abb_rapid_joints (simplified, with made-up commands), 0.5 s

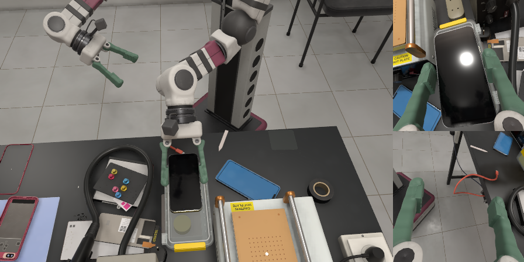R joints 35 8 34 -117 97 -121, 415 -34 131, -36 78 -51, 91 42 0, 95. L joints 24 1 63 -43 -59 -114, 569 334 138, 54 54 -64, 71 -71 0, 69. Torso joints 840. Camera 813 581 755, -46 -40 -79, -65 76 0
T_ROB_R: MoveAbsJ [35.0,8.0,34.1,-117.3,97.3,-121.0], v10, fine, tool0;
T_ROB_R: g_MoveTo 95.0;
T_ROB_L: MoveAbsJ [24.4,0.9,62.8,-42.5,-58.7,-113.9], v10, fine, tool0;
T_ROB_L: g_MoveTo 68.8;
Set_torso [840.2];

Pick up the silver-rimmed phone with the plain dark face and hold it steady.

T_ROB_R: MoveAbsJ [34.8,7.9,34.4,-117.3,97.3,-120.9], v10, fine, tool0;
T_ROB_L: MoveAbsJ [22.0,1.3,64.2,-46.1,-50.4,-113.9], v40, fine, tool0;
T_ROB_L: g_MoveTo 59.6;
